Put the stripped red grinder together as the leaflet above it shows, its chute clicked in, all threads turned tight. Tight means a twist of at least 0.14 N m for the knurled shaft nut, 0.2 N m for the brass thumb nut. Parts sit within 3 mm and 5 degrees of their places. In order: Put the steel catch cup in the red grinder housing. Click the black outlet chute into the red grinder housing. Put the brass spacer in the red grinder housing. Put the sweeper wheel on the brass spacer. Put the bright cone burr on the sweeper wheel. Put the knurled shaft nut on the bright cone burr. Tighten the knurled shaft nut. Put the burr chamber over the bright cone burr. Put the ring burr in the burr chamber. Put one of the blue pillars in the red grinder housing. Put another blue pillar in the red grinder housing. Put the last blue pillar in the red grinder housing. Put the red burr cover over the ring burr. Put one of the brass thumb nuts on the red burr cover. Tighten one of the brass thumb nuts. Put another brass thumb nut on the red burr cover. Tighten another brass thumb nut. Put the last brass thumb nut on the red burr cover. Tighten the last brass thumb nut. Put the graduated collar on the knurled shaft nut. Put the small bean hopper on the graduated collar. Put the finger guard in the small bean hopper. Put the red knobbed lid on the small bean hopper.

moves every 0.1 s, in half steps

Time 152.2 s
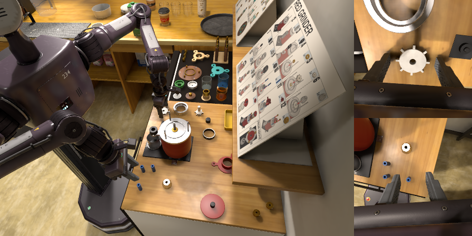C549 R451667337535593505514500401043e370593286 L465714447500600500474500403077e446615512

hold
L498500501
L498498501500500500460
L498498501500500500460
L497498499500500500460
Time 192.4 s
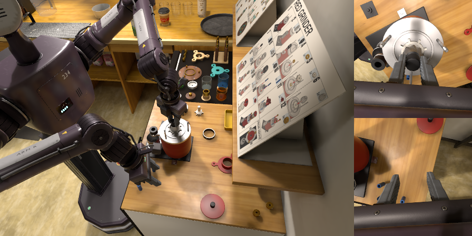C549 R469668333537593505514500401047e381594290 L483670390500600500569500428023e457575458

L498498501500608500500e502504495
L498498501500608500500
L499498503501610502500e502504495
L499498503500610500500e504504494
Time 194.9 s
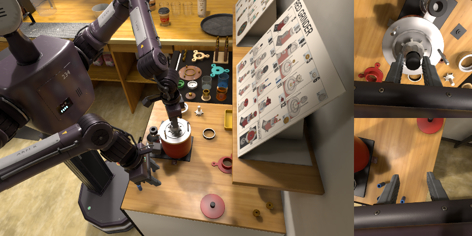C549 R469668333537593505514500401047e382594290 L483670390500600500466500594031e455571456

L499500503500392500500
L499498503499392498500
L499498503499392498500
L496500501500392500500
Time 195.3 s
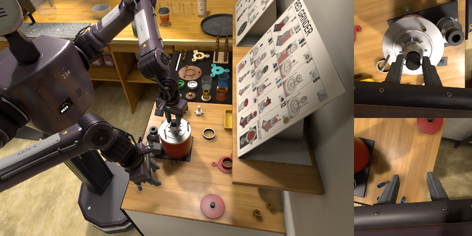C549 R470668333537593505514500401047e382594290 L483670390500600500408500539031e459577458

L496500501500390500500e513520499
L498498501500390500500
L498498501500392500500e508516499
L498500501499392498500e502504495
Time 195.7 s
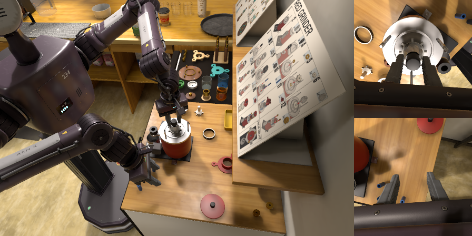C549 R469668333537593505514500401047e381594290 L483670390500600500409500459031e461581459

L499500503499392498500
L496498501500392500500e500500494
L497498503500390500500
L498498501500392500500e500500494
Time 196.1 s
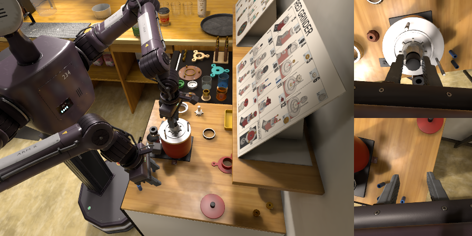C549 R469668333537593505514500401047e381594290 L483670390500600500469500405031e461581460

L498500501500392500500e500498494
L498498501502392499500e503502492
L496498501500390500500e501500493
L499500503499390498500e500500496
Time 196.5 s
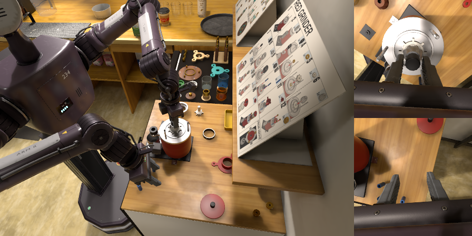C549 R469668333537593505514500401047e381594290 L483670390500600500549500413031e461581459

L499498503499392498500e500500494
L496498501500392500500
L496498501500392500500e501500491
L499500503500390500500e500498494
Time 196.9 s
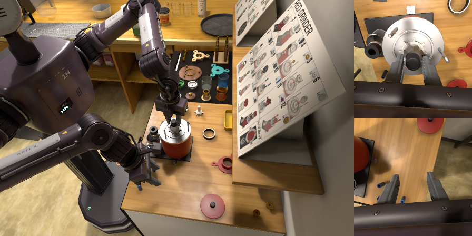C549 R469668333537593505514500401047e381594290 L482670390500600500597500476031e461581459

L498498501500390500500e500500494
L496500501500392500500e502504495
L499498503500392500500e502504495
L499498503500392500468e500500496
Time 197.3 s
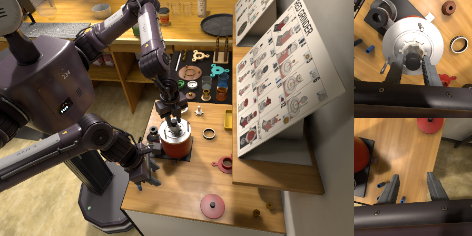C549 R469668333537593505514500401047e381594290 L483670390500600501583500555031e461581459

L498500501500392500500
L496500501499406498500e507512497
L499500503500482500500
L499498503500564500500
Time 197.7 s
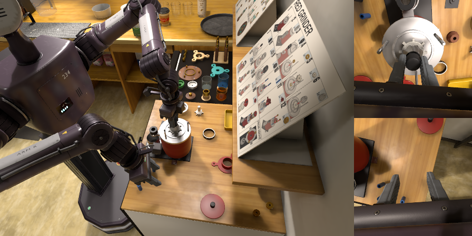C549 R469668333537593505514500401047e381594290 L483670390500600500543500590024e462582459

L499498503500602500500e490482491
L499498503500610500500
L499498503500610500500e487478488
L499498503500610500500
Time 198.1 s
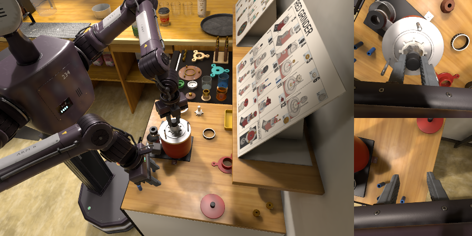C549 R469668333537593505514500401047e381594290 L483670390500600500595500532024e459578458

L499498503500610500500
L499498503500608500500e497494493
L499498503500608500500
L499498503500608500500e501502493
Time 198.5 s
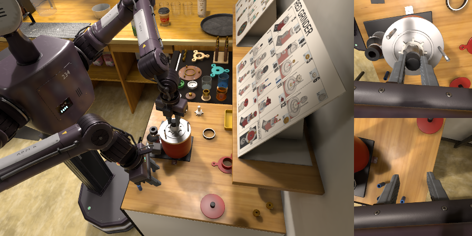C549 R469668333537593505514500401047e382594290 L482670390500600500588500452024e457575458

L499498503500608500500
L499498503501610502500e502504495
L499498503500610500500
L499498503500608500500e502504495
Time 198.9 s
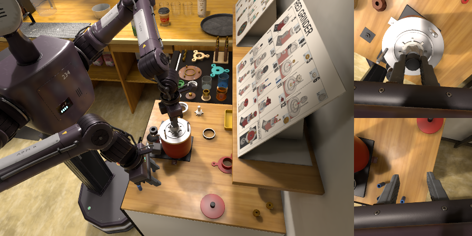C549 R469668333537593505514500401047e381594290 L482670390500600500523500403024e457575458

L499498503502608499500
L499498503500610500500e504504494
L499498503500610500500
L499498503500608500500e501502493
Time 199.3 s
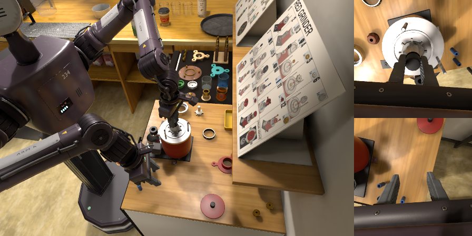C549 R469668333537593505514500401047e382594290 L482670390500600500444500417024e457575458

L499498503500608500500e505508496
L499498503500610500500e504506494
L499498503500610500500e501502493
L499498503500610500500e501500491
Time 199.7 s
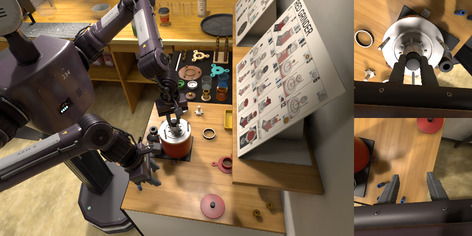C549 R469668333537593505514500401047e381594290 L482670390500600500401500485024e458575458

L498498501500608500500e501502493
L498498501500608500500e501500491
L498498501500610500500e501502493
L499498503500610500510e501502493
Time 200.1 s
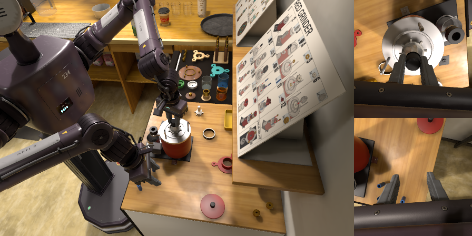C549 R469668333537593505514500401047e382594290 L483670390500600500422500562024e458575458

L499498503500608500508
L499498503500602500500
L499498503502564499500
hold
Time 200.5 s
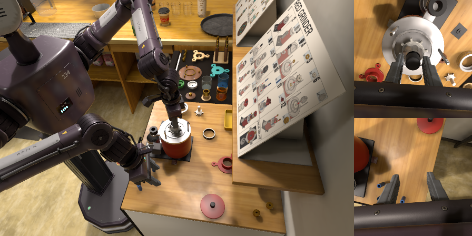C549 R469668333537593505514500401047e381594290 L483670390500600500479500598032e456573457

L496498501500502500500
hold
hold
hold
L498500501500454500500
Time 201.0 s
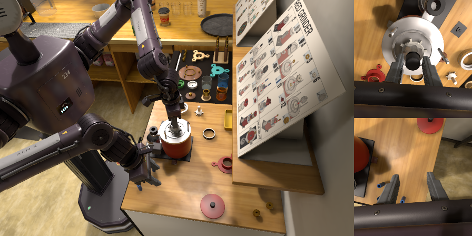C549 R469668333537593505514500401047e382594290 L483670390500600500480500598032e456573457

L498500501500408500500
L499500503500392500500
L499498503500392500500
L499498503499390498500
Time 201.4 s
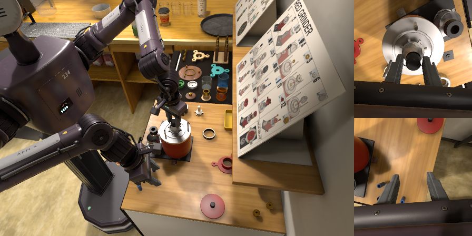C549 R470668333537593505514500401047e381594290 L483670390500600501418500558032e459578458

L496500501499390498500e512520502
L496500501500392500500
L496498501500392500500e505508496
L498498501500390500500e502502495
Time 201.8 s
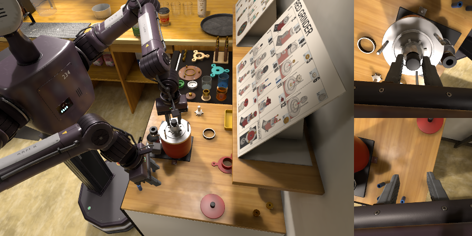C549 R469668333537593505514500401047e381594290 L483670390500600500402500479032e461581459

L498498501500390500500e502504495
L499500503499392498500e500502496
L499498503499392498500
L496498501500390500500e501500493
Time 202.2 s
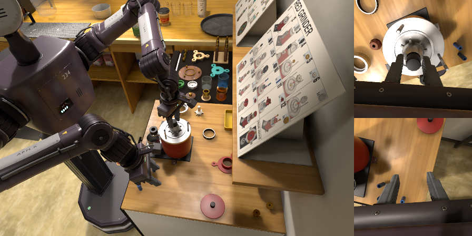C549 R469668333537593505514500401047e381594290 L483670390500600500449500414032e461582460

L496500501500390500500
L498498501500392500500e498496490
L499500503500390500500
L498498501500390500500e500498494
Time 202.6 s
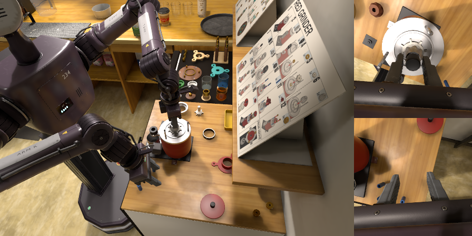C549 R469668333537593505514500401047e381594290 L483670390500600500530500405032e461581460

L497500503500390500500e499498492
L499498503502392499500e501502493
L498498501500392500500e501502493
L498498501499390498500
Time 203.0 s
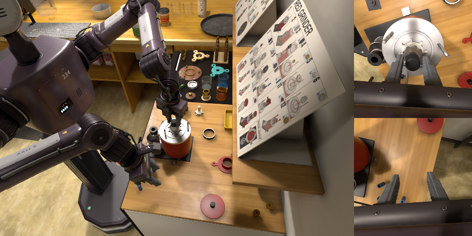C549 R469668333537593505514500401047e381594290 L483670390500600500591500458032e461581459

L496498501500390500500e500500494
L497500503500392500500
L498498501500392500500e499496492
L498500501500390500500e500498494
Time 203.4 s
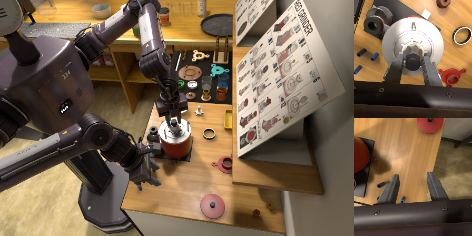C549 R469668333537593505514500401047e381594290 L483670390500600500592500538032e461581459

L498498501500390500468
L497500503500390500500e506510498
L499498503500406500500e500498494
L498498501500484500500
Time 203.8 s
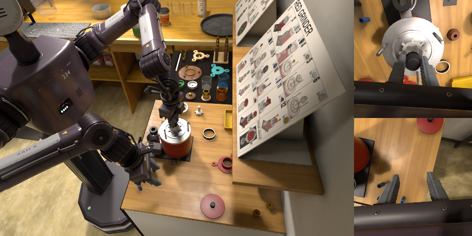C549 R470668333537593505514500401047e381594290 L482670390500600501538500592024e462582459

L499498503500564500500e493486492
L499498503500602500500
L499498503500610500500
L499498503500610500500
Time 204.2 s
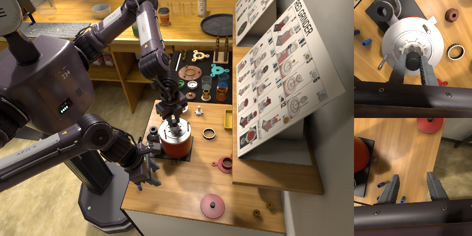C549 R469668333537593505514500401047e381594290 L482670390500600501585500552023e460579459

L499498503500608500500
L499498503500608500500
L499498503500610500500
L499498503500610500500e498498494
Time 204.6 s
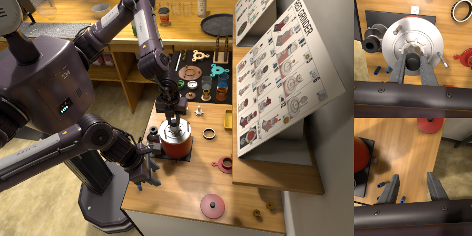C549 R469668333537593505514500401047e381594290 L483670390500600500596500472023e458575457

L499498503500608500500
L499498503500608500500e502504495
L499498503501610502500
L499498503501610502500e505506496
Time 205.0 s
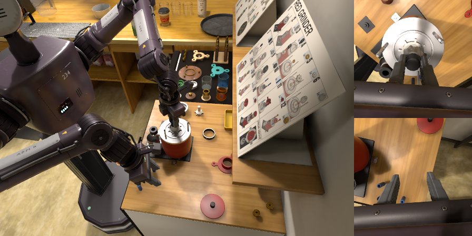C549 R469668333537593505514500401047e381594290 L483670390500600500544500410023e457575458

L499498503500608500500
L499498503500608500500e504504494
L499498503500610500500
L499498503500610500500e502502495
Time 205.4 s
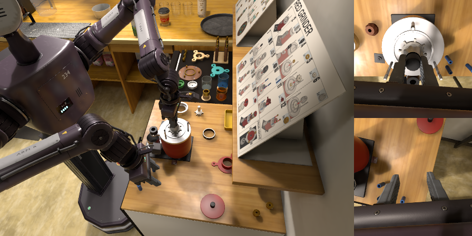C549 R469668333537593505514500401047e382594290 L483670390500600500464500407023e458575458

L499498503500608500500
L499498503500608500500e502504495
L499498503500610500500
L499498503500610500500e502504495
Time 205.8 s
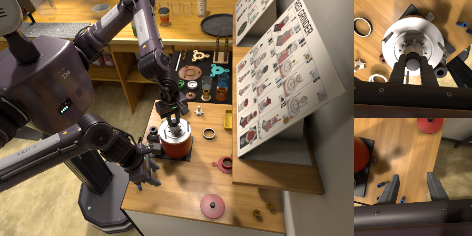C549 R469668333537593505514500401047e381594290 L483670390500600500407500463023e457575457

L499498503500608500500
L499498503500608500500e502504495
L499498503500610500500
L499498503500610500500e502504495
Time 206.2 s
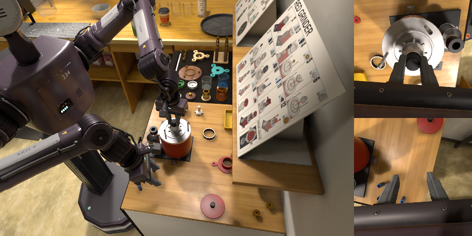C549 R469668333537593505514500401047e381594290 L482670390500600500410500544023e457575457

L499498503500608500510
L499498503500608500509
L499498503500602500500
L499498503500564500500
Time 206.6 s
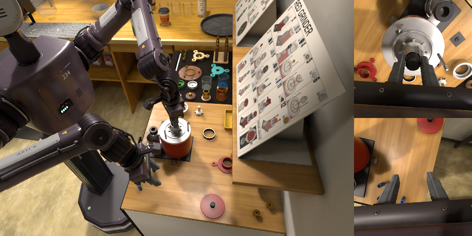C549 R469668333537593505514500401047e381594290 L483670390500600500469500595033e456573457

L496498501500522500500
L496500501
hold
L498498501500500500500
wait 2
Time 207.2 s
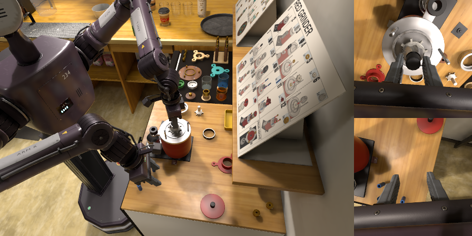C549 R469668333537593505514500401047e381594290 L483670390500600500478500598032e455572456

L497500503
hold
L499498503500492500500
L498498501500454500500
L498500501500414500500
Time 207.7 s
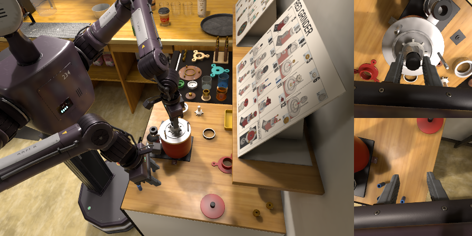C549 R469668333537593505514500401047e381594290 L482670390500600500456500590032e456573457

L499500503500396500500
L499498503500392500500
L496498501500390500500
L498498501501390497500e513518499
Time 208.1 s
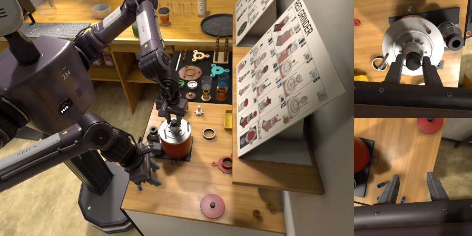C549 R469668333537593505514500401047e381594290 L483670390500600500404500529032e459578459

L498500501502392499500
L496500501500392500500
L497500503499392498500e506510500
L499498503499392498500e500500496
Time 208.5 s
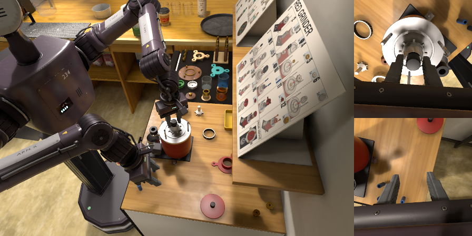C549 R470668333537593505514500401047e381594290 L483670390500600500414500449032e461582459

L498498501500392500500e502504495
L496498501500390500500e500500494
L498498501500390500500e500500494
L498498501499392498500e500498494
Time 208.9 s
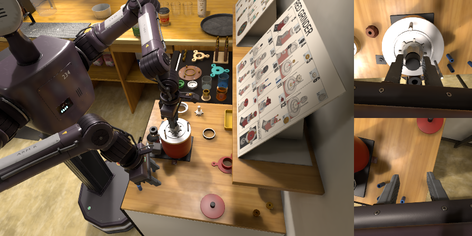C549 R469668333537593505514500401047e381594290 L483670390500600500479500402032e461581459

L499500503500392500500
L499498503500392500500e500500494
L497500503500390500500e499498492
L496498501500390500500e500498494
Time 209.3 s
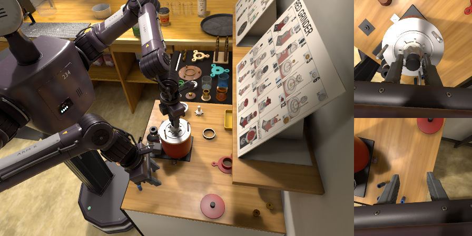C549 R469668333537593505514500401047e381594290 L483670390500600500558500418032e461581459

L496500501500392500500e501502493
L498498501502392499500e504506494
L498498501500392500500e501502493
L498500501499392498500
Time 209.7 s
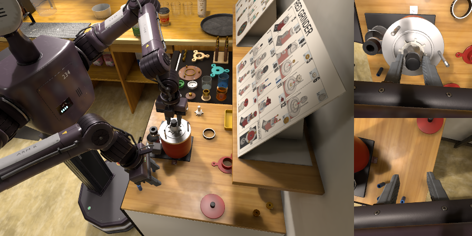C549 R469668333537593505514500401047e381594290 L483670390500600500599500487032e461581459

L499498503499390498500e500500494
L497498503500390500500e500498494
L496498501500392500500e499496492
L498500501500392500468e501502493
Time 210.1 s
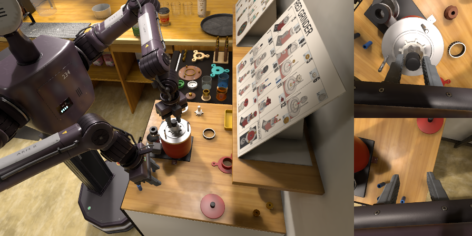C549 R469668333537593505514500401047e381594290 L482670390500600501577499564032e461581459

L498498501500392500500
L499500503500398500500
L499500503500436500500
hold
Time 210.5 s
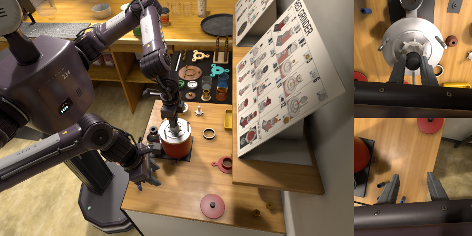C549 R469668333537593505514500401047e381594290 L483670390500600501528499596024e463584460

hold
hold
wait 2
L499500503500546500500e493488494
L499500503500592500500
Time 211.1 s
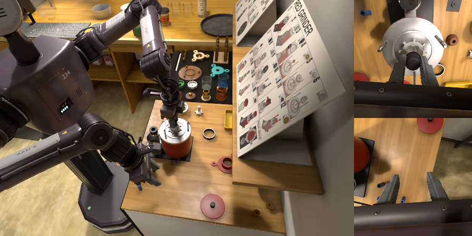C549 R469668333537593505514500401047e381594290 L483670390500600500541500591023e462583460

L499500503500608500500e489480489
L499500503500608500500
L499500503500608500500e489480489
L499500503500610500500
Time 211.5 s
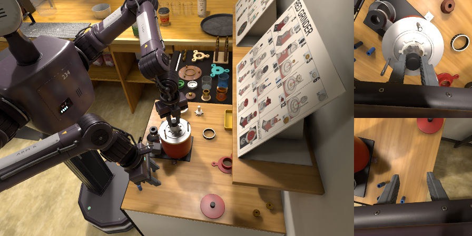C549 R469668333537593505514500401047e381594290 L483670390500600500595500533023e460579459

L499500503500610500500e487478488
L499500503500608500500e492488490
L499500503500608500500
L499500503500610500500e502502495
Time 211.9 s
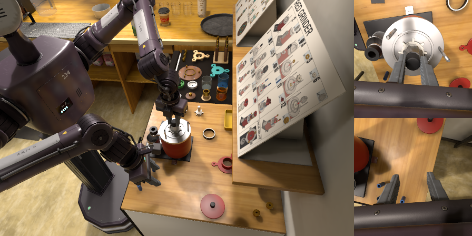C549 R469668333537593505514500401047e382594290 L482670390500600500588500452023e457575458

L499500503500610500500
L499500503501608502500e504506494
L499500503500608500500
L499500503500608500500e505508496
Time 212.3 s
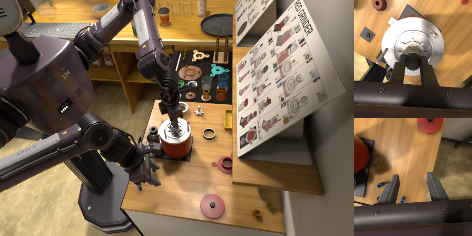C549 R469668333537593505514500401047e382594290 L482670390500600500524500403023e457575458

L499500503500610500500
L499500503500610500500e504506494
L499500503500608500500
L499500503500608500500e504504494
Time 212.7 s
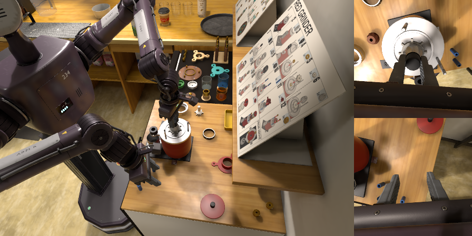C549 R469668333537593505514500401047e381594290 L482670390500600500445500416023e458575458

L499500503500610500500
L499500503500610500500e504504494
L499500503500610500500
L499500503500608500500e502504495
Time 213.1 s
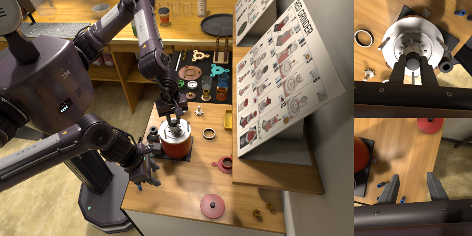C549 R469668333537593505514500401047e382594290 L482670390500600500401500484023e458575458

L499500503500608500500
L499500503500608500500e502504495
L499500503500610500500e504506494
L499500503500610500510e504508494
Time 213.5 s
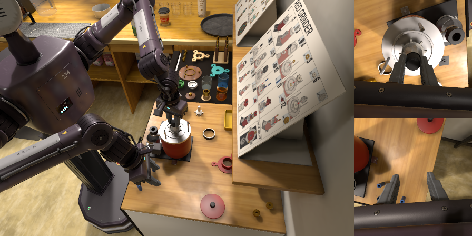C549 R469668333537593505514500401047e382594290 L483670390500600500421500562023e458575458

L499500503500610500508
L499500503500602500500
L499500503500564500500
hold
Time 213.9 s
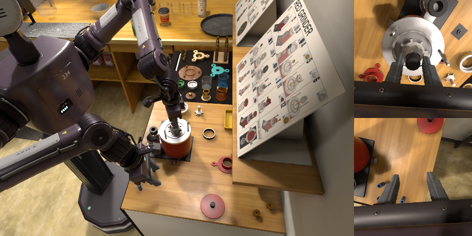C549 R469668333537593505514500401047e381594290 L483670390500600500478500598031e456574457

hold
hold
hold
hold
L496498501500454500500
